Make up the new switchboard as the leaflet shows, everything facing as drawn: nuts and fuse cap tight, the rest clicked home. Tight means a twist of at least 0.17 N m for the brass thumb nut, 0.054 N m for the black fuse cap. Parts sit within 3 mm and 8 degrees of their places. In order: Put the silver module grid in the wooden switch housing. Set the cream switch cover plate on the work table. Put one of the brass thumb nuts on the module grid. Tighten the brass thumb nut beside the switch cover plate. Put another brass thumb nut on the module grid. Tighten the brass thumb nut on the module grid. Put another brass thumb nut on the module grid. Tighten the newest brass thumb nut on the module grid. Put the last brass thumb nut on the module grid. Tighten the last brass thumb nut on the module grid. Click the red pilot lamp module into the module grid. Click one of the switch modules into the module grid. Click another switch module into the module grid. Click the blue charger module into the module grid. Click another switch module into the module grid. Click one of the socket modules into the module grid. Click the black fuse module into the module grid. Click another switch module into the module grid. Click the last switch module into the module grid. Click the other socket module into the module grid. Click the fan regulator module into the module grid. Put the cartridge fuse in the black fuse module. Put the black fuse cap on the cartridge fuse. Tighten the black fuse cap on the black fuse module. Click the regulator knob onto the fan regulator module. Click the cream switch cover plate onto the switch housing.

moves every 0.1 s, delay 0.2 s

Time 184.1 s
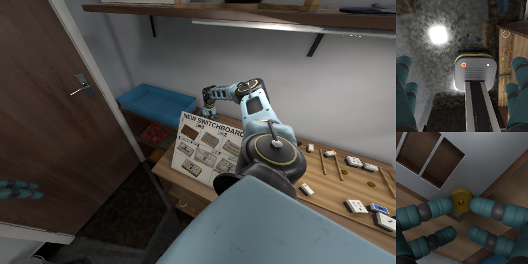C546 R518647413499600508400500490016t518484608i519516608m481514607r481486608e547560345 L385590268500600500559500581112t519566631i519434631m481434631r481566631e400528193 E446546

R508501494501550500500
R505501496500532500500
R503501497
hold
hold
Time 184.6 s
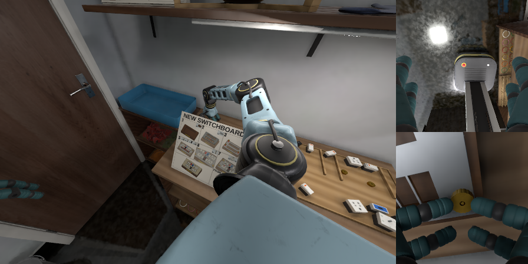C546 R522647412505600506424500566016t518484607i519516608m481514607r481486608e548560345 L385590268500600500559500581112t519566631i519434631m481434631r481566631e400528193 E446546

hold
hold
R501501500501497499500
R501501501501493499500i500499500
R499501501501483500500t500498500i500502500m500502500r500498500
R498501502501471500500t500495500i500505500m500505500r500495500
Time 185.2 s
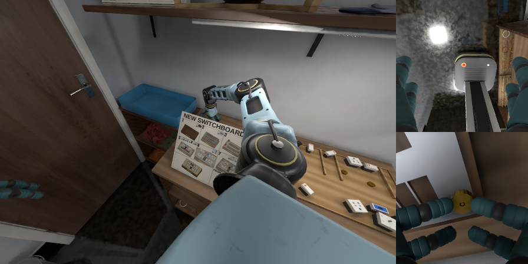C546 R522647412506600506427500568016t518484607i519516608m481514607r481486608e548560345 L385590268500600500559500581112t519566631i519434631m481434631r481566631e401528193 E446546

R495500503500454500500t500492501i500507501m500508501r500492501
R492500503500440500500t500492501i500508501m500507501r500493501
R489498501500430500500t500496501i500505501m500505501r500495501
R487498499501426500500t500499501i500502501m500503501
R488498496501425500500
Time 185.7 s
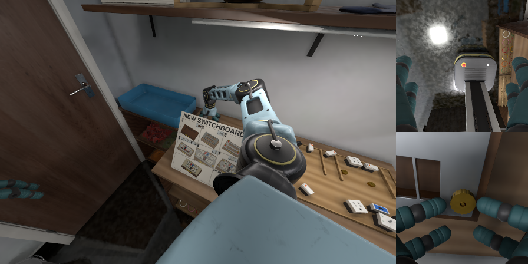C546 R520648413502600508403500524030t518477608i519523608m481521608r481479608e548560344 L385590268500600500559500581112t519566631i519434631m481434631r481566631e400528192 E446546

R489499494501424500500r500499500
R491499492500424500500e498501500
R492499490500424500500e497501501
R494499488500424500500e498500500
R495499487500424501500e498502500
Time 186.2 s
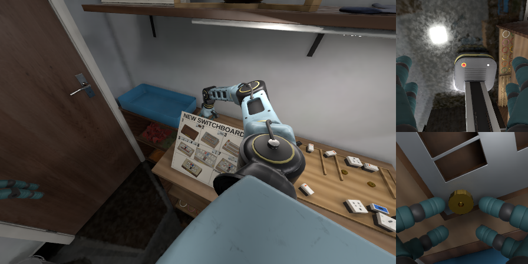C546 R515647412494600506430500429031t518476609i519524609m481523609r481477609e548561344 L385590268500600500559500581112t519566631i519434631m481434631r481566631e400528192 E446546

R498499486500424501500e499502500
R501499486500424500500e499502500
R504499487500424500500e499501499
R506499488500426500500
R506499490500436501500
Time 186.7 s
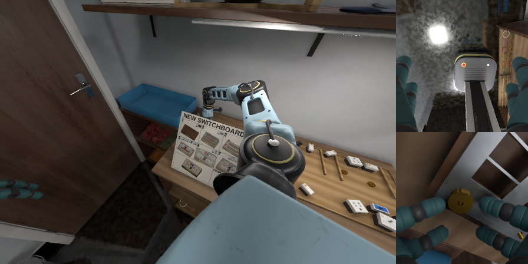C546 R514647407492600498526500403031t518477609i519524609m481523609r481477609e548561344 L385590268500600500559500581112t519566631i519434631m481434631r481566631e400528192 E446546

R506499492500449500500
R504499495500468500500
R503498497500483500500
hold
R501499498
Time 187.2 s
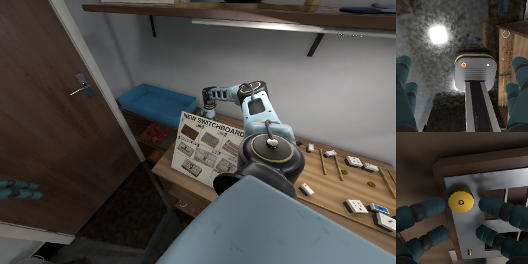C546 R516647404495600492585500447031t518477609i519524609m481523609r481477609e549562344 L385590268500600500559500581112t519566631i519434631m481434631r481566631e400528192 E446546

R500499498
hold
R500499499500501500500t500505500i500495500m500495500r500505500
R500499499500502500500
R500499499500504500500t500505500i500495500m500495500
R499499498500504500500t500504500i500495500m500496500r500504500
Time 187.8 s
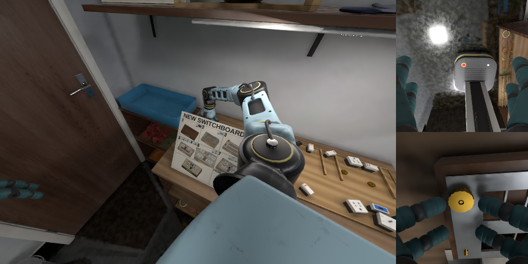C546 R516647404495600492586500449027t518479609i519522609m481521609r481479609e549562344 L385590268500600500559500581112t519566631i519434631m481434631r481566631e400528192 E446546

R499499499501508500500t500501499i500498499m500498499r500502499
R498499500501515500500t500503498i500496497m500496497r500504497
R497499501500526500500t500503497i500494496m500495496r500505496
R496498503500538500500
R496498505500547500500t500505498i500493497m500495498r500504498
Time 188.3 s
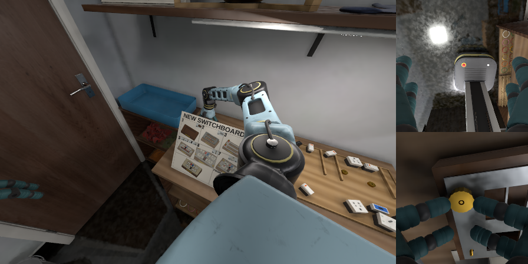C546 R516648404495600493580500440020t518482609i519518609m481516608r481484607e549562344 L385590268500600500559500581112t519566631i519434631m481434631r481566631e400528192 E446546

R497499506500552500500i500496498m500498500r500501500
R498500506500549500500t500502500i500500501m500501502r500499502
R499501505500541500500i500500501
R500501503500530500500t500502500i500498500m500500501r500501501
Rm500498500
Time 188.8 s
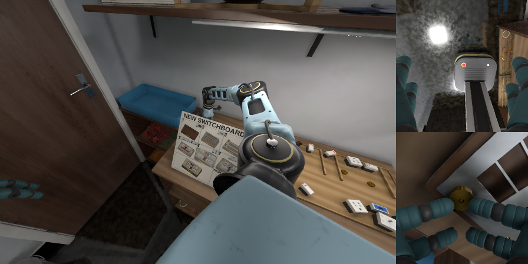C546 R514647407492600497530500405013t518485607i519514606m481512606r481487606e549562345 L385590268500600500559500581112t519566631i519434631m481434631r481566631e401528193 E446546

Rt500502500m500499500
Ri500499500r500500501
Rt500501501i500499501m500502501r500498501
Ri500500501
Rt500500501
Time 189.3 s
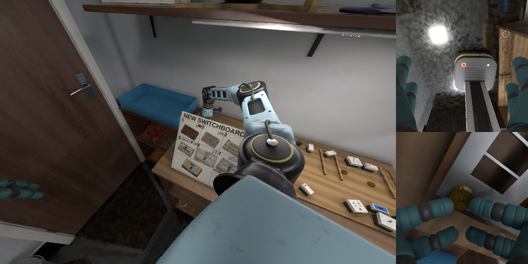C546 R514647408492600499510500400014t518485607i519515607m481512607r481487607e549562345 L385590268500600500559500581112t519566631i519434631m481434631r481566631e401528193 E446546

R501501498500499501500t500501500m500499500r500501500
R502501498500497501500t500499500i500501500m500500499r500500499
R502502497500495501500t500497500i500504500m500502500r500498500
R502503497500495500500t500494500i500506500m500505500r500495500
R501504497t500491501i500509501m500509501r500491501
R500504498t500491502i500506501m500508501r500492501
Rt500495502i500504502m500506502r500494502
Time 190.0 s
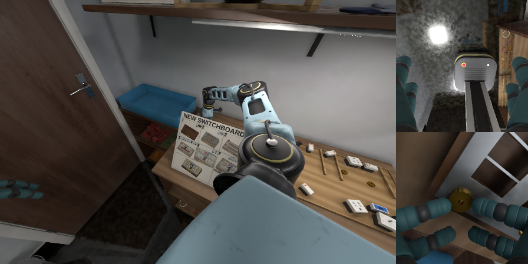C546 R514647408491600499514500401021t518481607i519518607m481515607r481484607e549562344 L385590268500600500559500581112t519566631i519434631m481434631r481566631e400528193 E446546

Rt500499502m500504501r500497501
hold
Ri500502502
hold
Rt500499502i500502502
Rt500511501i500489501m500488500r500512500
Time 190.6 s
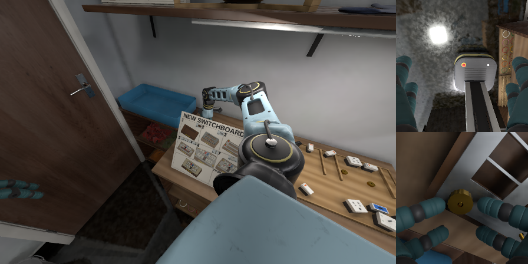C546 R514648408492600499515500401030t518477609i519523608m481523609r481477609e548562345 L385590268500600500559500581112t519566631i519434631m481434631r481566631e400528193 E446546

hold
Ri500491500m500491500r500508500
Rt500502497i500495496m500496496r500504496
Rt500507492i500488489m500492491r500508491
Rt500510490i500483485m500488488r500512488
Ri500484487m500490491
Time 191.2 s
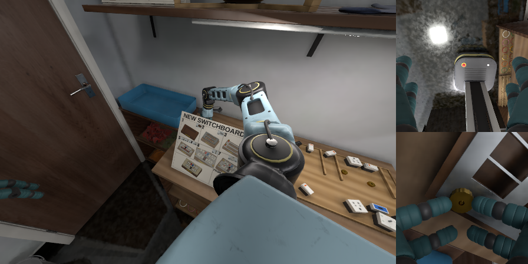C546 R514648408492600499515500401018t518482609i519517609m481513607r481488607e548562345 L385590268500600500559500581112t519566631i519434631m481434631r481566631e400528193 E446546

Rt500513493i500483488m500492496r500508496
R500500498500501501500m500495498r500505498
R500500499500504501500
R500501499500509500500m500494497r500506497
R500503500500514500500t500509495i500487492m500496498r500504498
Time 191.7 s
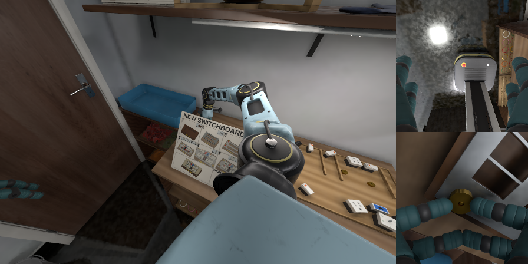C546 R514648408491600499515500401015t518484607i519515606m481506602r481495602e548562345 L385590268500600500559500581112t519566631i519434631m481434631r481566631e401528193 E446546

R501503501500519500500t500507497i500489495m500499500r500501500
R501503502500523501500t500505498i500492497m500501501r500499501e497498501
R501503502500525501500t500503500i500495499m500504503r500496503
R501503502500526501500t500502501i500499501m500506504r500494504
R502503502500525500500
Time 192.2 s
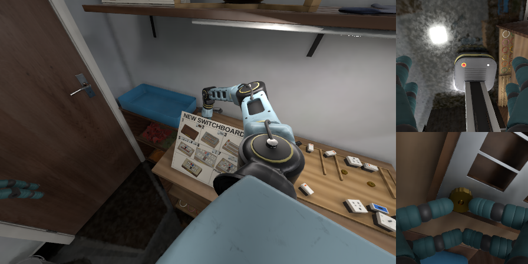C546 R514647409491600501490500401014t518484607i519514607m481507604r481493604e548561345 L385590268500600500559500581112t519566631i519434631m481434631r481566631e401528193 E446546

R502503502499523500500t500502500
R502504502499520500500
R502504501500517501500m500501500r500499500
R503504500500513501500
hold
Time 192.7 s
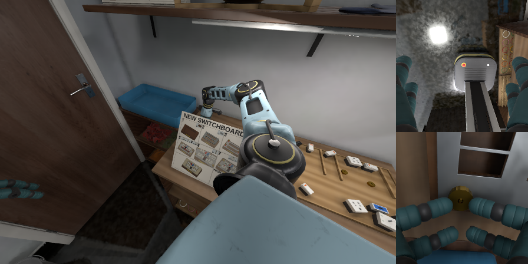C546 R514647411492600503463500407014t518484608i519514606m481512607r481488607e547561345 L385590268500600500559500581112t519566631i519434631m481434631r481566631e401528193 E446546

hold
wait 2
R502502498t500502500i500499501
R502501498t500501500i500500501
Rt500499500i500501500m500501500r500499500
Rt500496500i500503500m500503500r500497500
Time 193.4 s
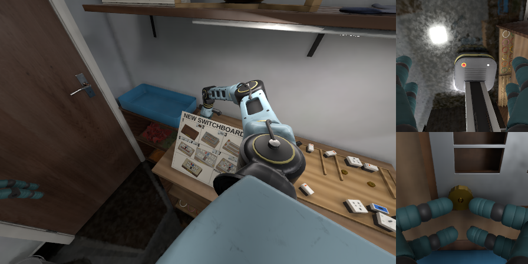C546 R514647411492600504455500411014t518484608i519514607m481513607r481488607e547561345 L385590268500600500559500581112t519566631i519434631m481434631r481566631e401528193 E446546

R503503498t500494500i500506500m500506500r500494500
R502504499t500492502i500509502m500509501r500491501
R501503499t500493502i500510503r500492502
Rt500497502i500509503m500506502
Ri500503502m500503501r500496501
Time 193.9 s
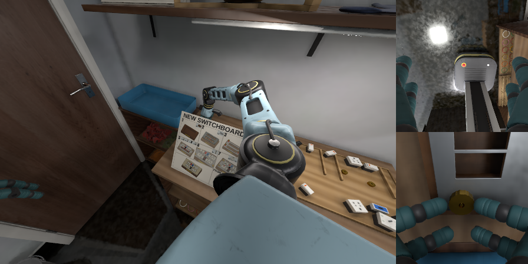C546 R514648411492600504455500411028t518478608i519522608m481520608r481480608e547561345 L385590268500600500559500581112t519566631i519434631m481434631r481566631e400528193 E446546

Ri500502502m500502501
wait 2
Rt500511501i500489501m500488500r500512500
Ri500488501
Rt500511500
Rt500498500i500501500
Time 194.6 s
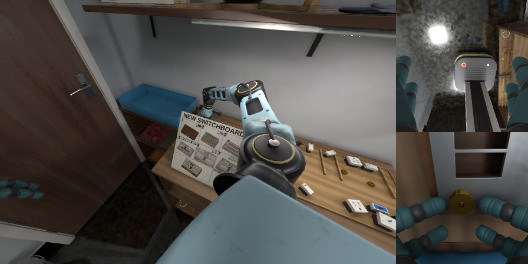C546 R514648411492600504454500411029t518478609i519523609m481522609r481478609e547561345 L385590268500600500559500581112t519566631i519434631m481434631r481566631e400528193 E446546

Rt500504497i500495497m500498498r500502498
Rt500509493i500488491m500492493r500508493
Rt500514491i500482487m500487488r500513488
Rt500514490i500481485m500486488r500514488
Ri500480486m500491493r500509493
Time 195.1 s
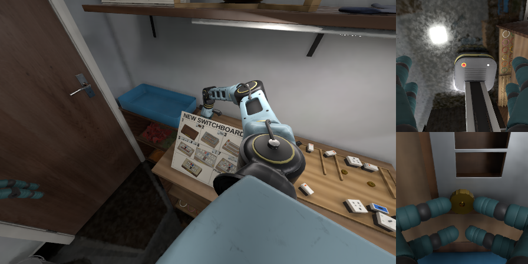C546 R514648411492600503454500411019t518483609i519518609m481510607r481489607e547561345 L385590268500600500559500581112t519566631i519434631m481434631r481566631e400528193 E446546

Rr500508495
R500501498501501500500t500512492i500481487m500493495r500507495
R500502499501504500500t500511494i500483488r500507495
R501503500500509500500t500509496i500487493m500495497r500504497
R501503500500514500500t500507498i500490495m500498499r500502499
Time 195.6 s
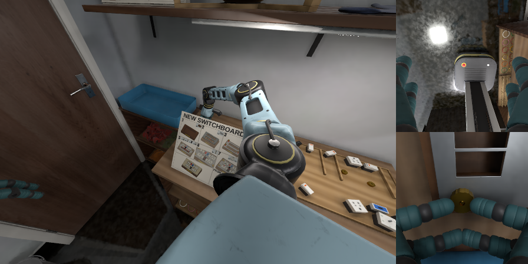C546 R514647411492600504454500411014t518485607i519515607m481505603r481495603e547561345 L385590268500600500559500581112t519566631i519434631m481434631r481566631e400528193 E446546

R502503501500519500500t500505499i500493498m500501501r500499501
R502503501500522500500t500503500i500496499m500503502r500497502
R503504501500525501500t500502501i500498501m500504503r500496503
R503504501501526501500
R503504501501525501500i500498501m500501501
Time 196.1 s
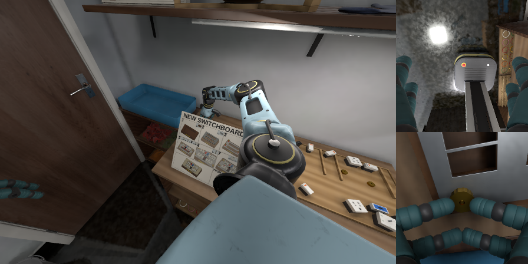C546 R515647412494600505438500421013t518485607i519515607m481507605r481493605e547561345 L385590268500600500559500581112t519566631i519434631m481434631r481566631e400528193 E446546

R503504501500523500500t500503500i500497500r500501500
R503505500500520500500m500499499
R503505500500517500500t500503500i500498501m500501500r500500499
R503505499501513500500
hold
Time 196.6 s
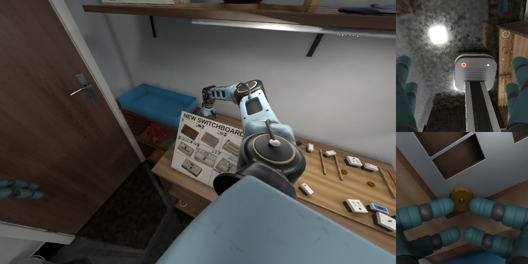C546 R516647413495600507415500447013t518485608i519515607m481509607r481491607e547561345 L385590268500600500559500581112t519566631i519434631m481434631r481566631e400528193 E446546

hold
hold
hold
R500503498t500502500i500499501m500499500r500500501
R500502498t500501500i500499500m500499500r500500501
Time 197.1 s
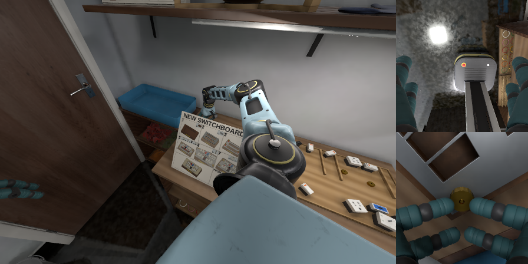C546 R516647414496600508411500454014t518485608i519515607m481510607r481490606e547561345 L385590268500600500559500581112t519566631i519434631m481434631r481566631e401529193 E446546

R500501498500499501500t500499500i500501500m500501500r500499500
R500500498500496501500t500497500i500503500m500504500r500497500
R499500497500490501500t500494500i500506500m500506500r500494499
R498500497501483500500t500490501i500510502m500512501r500489501
R497499496501478500500t500492502i500511503m500510502r500490502
R497498496501475500500t500497501i500504502m500508502r500492502
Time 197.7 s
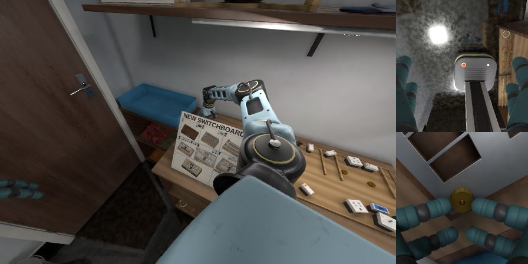C546 R516647413495600507414499449021t518481608i519518606m481513607r481487606e547561345 L385590268500600500559500581112t519566631i519434631m481434631r481566631e401528193 E446546

R497498495500474500500r500495502
R497499495500473500500
R497499495500473500500
R497499495500473500500m500501500
R498499495500473500500
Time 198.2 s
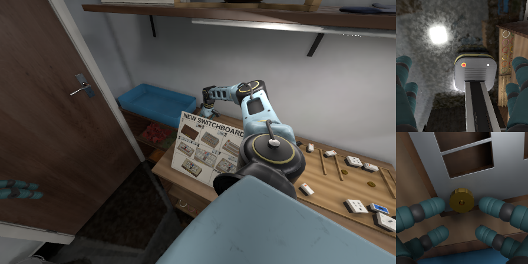C546 R515647412493600505436500423031t518476609i519524609m481522609r481477609e548561345 L385590268500600500559500581112t519566631i519434631m481434631r481566631e400528192 E446546

R498499494500473500500
R499499494500473500500
R499499494500473500500
R499499494500473500500
R499498494500473501500
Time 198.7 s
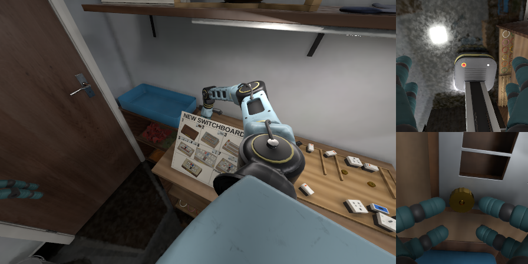C546 R514647410492600502469500405031t518476609i519524609m481523609r481477609e548561344 L385590268500600500559500581112t519566631i519434631m481434631r481566631e400528192 E446546

R500498494500473501500e498497500
R501499494500475500500
R501499495500480500500
R500500496500485500500
R500502497
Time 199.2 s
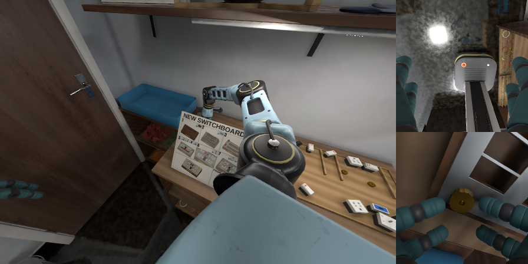C546 R514647408491600499505500400031t518476609i519524609m481523609r481477609e548561344 L385590268500600500559500581112t519566631i519434631m481434631r481566631e400528192 E446546

R500503498
hold
hold
Rt500500501i500500501
hold
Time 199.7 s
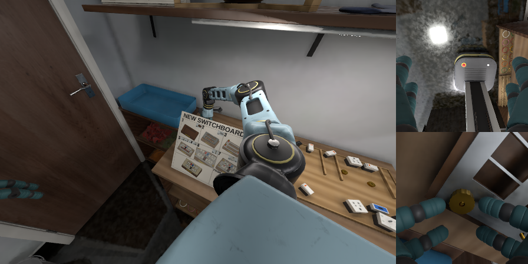C546 R514648408491600498515500401030t518477608i519523608m481523609r481477609e547561345 L385590268500600500559500581112t519566631i519434631m481434631r481566631e400528193 E446546

R500501498
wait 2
Rt501499501
Rt501511501i500489501m500488500r500512500
hold
R501502498500500500500t500509500i500491500m500491500r500509500
Rt499502497i500494495m500496496r500504496
Rt499507492i500487488m500492491r500508491
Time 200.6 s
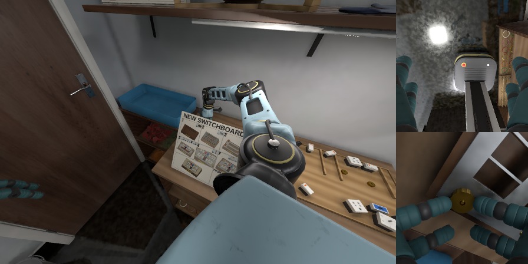C546 R514647408492600499515500401019t519483610i519518610m481515609r481486609e547561345 L385590268500600500559500581112t519566631i519434631m481434631r481566631e401528193 E446546

Rt500511489i500482484m500488487r500512487
Rt500511492i500484487m500490491r500510491
Rt500513493i500482488m500492496r500508496
R501500499500502501500m500495499r500505499
R501501499500504501500t500512493i500484490
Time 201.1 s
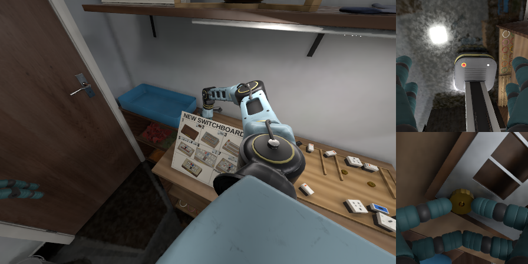C546 R514648408492600499515500401017t519483607i519516607m481506600r481494600e548561345 L385590268500600500559500581112t519566631i519434631m481434631r481566631e401528193 E446546

R500503500500509501500t500508496i500487492m500498499r500503499
R500503501500514500500
R501503502500520500500
R501503503500523500500t500509495i500486491m500496497r500504497
R501503503500525501500
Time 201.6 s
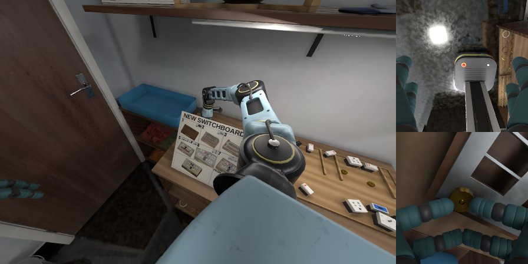C546 R514647409492600500503500400014t518485606i519515607m481506603r481494603e547561345 L385590268500600500559500581112t519566631i519434631m481434631r481566631e401528193 E446546

R502504503500526501500
R502504503500526501500t500511494i500484490m500493495r500507495
R502504503500524501500
R502504502500521501500
R502504501500518501500
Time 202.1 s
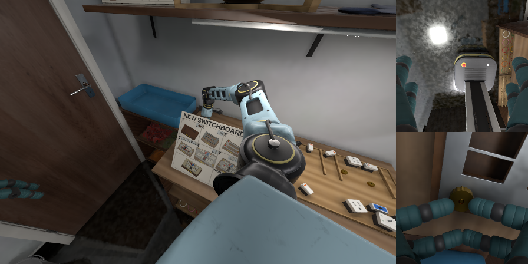C546 R514647411492600503471500404013t518485607i519514606m481506603r481495603e547561345 L385590268500600500559500581112t519566631i519434631m481434631r481566631e401528193 E446546

R502504501500514500500
hold
hold
R502504499500503501500
hold
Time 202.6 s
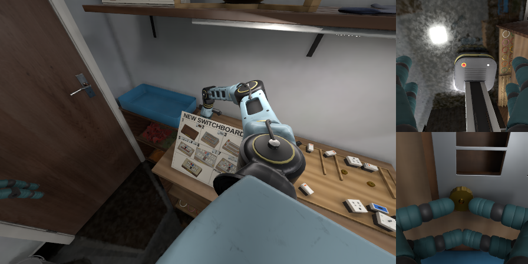C546 R514647411493600504456500410013t518485607i519514607m481506603r481495603e547561345 L385590268500600500559500581112t519566631i519434631m481434631r481566631e401528193 E446546

Rt500511494i499485491m500494496r500506496
Rt500508495i500488493m500495497r500504497
Rt500503499i500496498m500498499r500502499
Rt500499500i500501500m500501500r500499500
Rt500497500i500503500m500503500r500497500
Rt500494501i500505501m500505500r500495500
Rt500489503i500511503m500513503r500486503
Rt500489503i500513504m500514504r500486504
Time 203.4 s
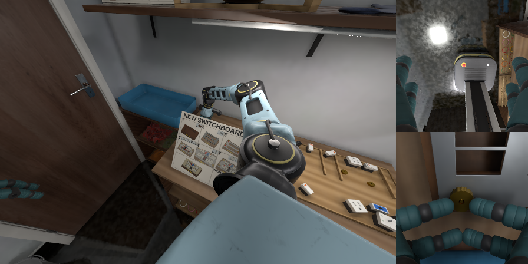C546 R514647411492600504455500411015t518484607i519515606m481508604r481493604e547561345 L385590268500600500559500581112t519566631i519434631m481434631r481566631e401528193 E446546

Ri500512504m500512504r500488504
Rt500493503i500508503m500508503r500492503
hold
R500502499i500506502
R500502499i500506502
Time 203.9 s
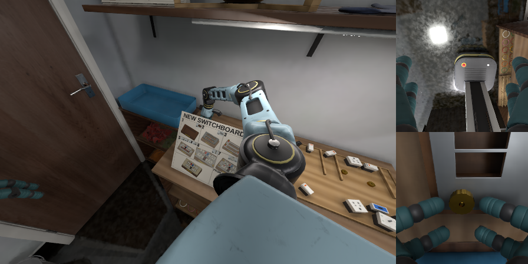C546 R514648411492600504455500411033t518475609i519525609m481523608r481477609e547561345 L385590268500600500559500581112t519566631i519434631m481434631r481566631e401528193 E446546

Rt500495502
hold
Ri500506503
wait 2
R500494499t500509501i500497501m500495501r500505501
R500487499t500510500i500493500r500505500
R500481499i500490499
R500478498i500494499m500495500r500505500
R501483498i500497499m500497500r500503500
R500490498t500505497i500494496m500492496r500507496
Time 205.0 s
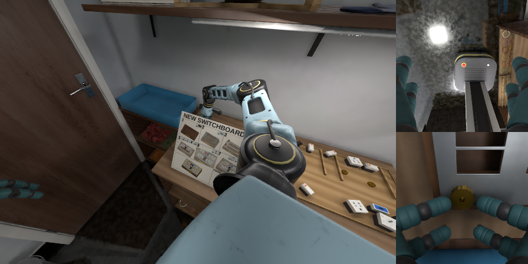C546 R514644411492600504455500411019t518484610i519519609m481519609r481481609e550559344 L385590268500600500559500581112t519566631i519434631m481434631r481566631e400528192 E446546

Rt500500499i500497500m500498500r500502500
Rm500499500
hold
Rt500499501r500500501
B497499497
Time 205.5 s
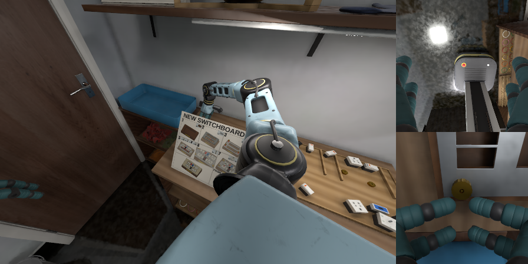C546 R514641411492600504454500411012t518486608i519515608m481514608r481485608e551559344 L385590268500600500559500581112t519566631i519434631m481434631r481566631e400528192 E446546

B487498490
B472495479
B458493468
B448491459
B441491454
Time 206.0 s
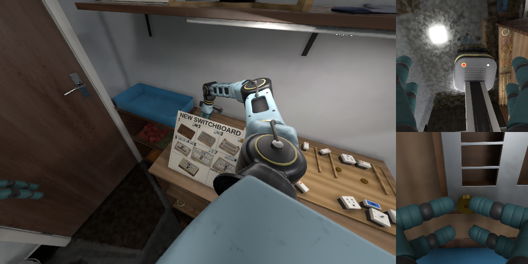C547 R516641410493600504454500411014t518485609i519515609m481515609r481485609e554559343 L386591267501600500559500581112t519566631i519434631m481434631r481566631e403528191 E446546

B438491452
B439491453
B445492457
B454493465
B467494474
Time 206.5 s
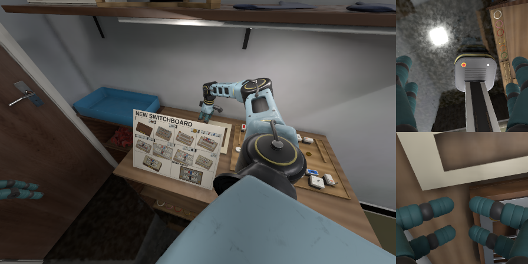C546 R514641411492600504454500411014t518485609i519515609m481515609r481485609e550559344 L385590267500600500559500581112t519566631i519434631m481434631r481566631e400528192 E446546

B481496485
hold
hold
hold
hold
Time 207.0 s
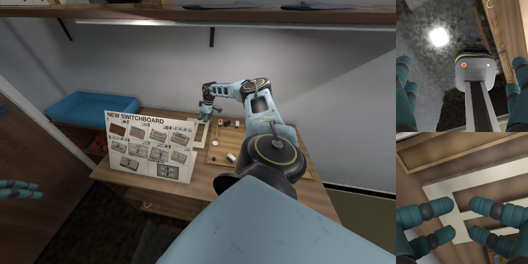C546 R513641411492600504455500411014t518485609i519515609m481515609r481485609e549559344 L384590268500600500558500581112t519566631i519434631m481434631r481566631e399529193 E446546

hold
hold
hold
hold
R509499496500499500500
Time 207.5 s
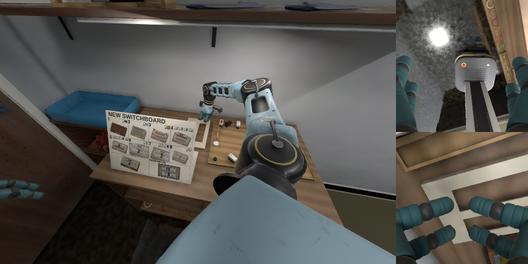C546 R514641411492600504454500411014t518485609i519515609m481515609r481485609e550559344 L385590268500600500559500581112t519566631i519434631m481434631r481566631e400528192 E446546

R521498492500498500500
R537497488500497500500
R549497484500496500500
R560497481500494499500 L501499498
R568497478500493499500
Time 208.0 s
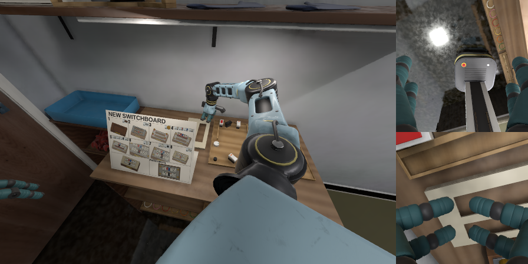C546 R519641409492600504456500410014t518485609i519515609m481515609r481485609e556558342 L385590268500600500559500581112t519566631i519434631m481434631r481566631e401528192 E446546

R573496476499492499500
R576496475499492499500
R577496475499493500500e539500468
R578497475500493499500e536502468
R578497475500493499500
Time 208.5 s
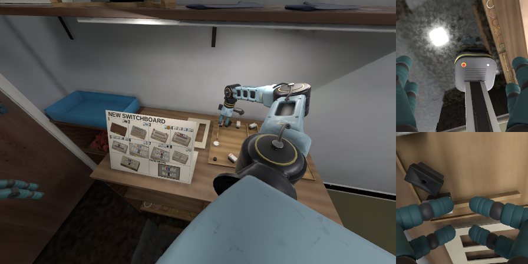C546 R545640401492600503464500407014t518485609i519515609m481515609r481485609e574557332 L385590268500600500559500581112t519566631i519434631m481434631r481566631e400528192 E446546

R577498475499492499500
R576497475499492499500
R574498476499493499500e517501476
R567502478500494499500e513503482
R556507481500495499500e508505488
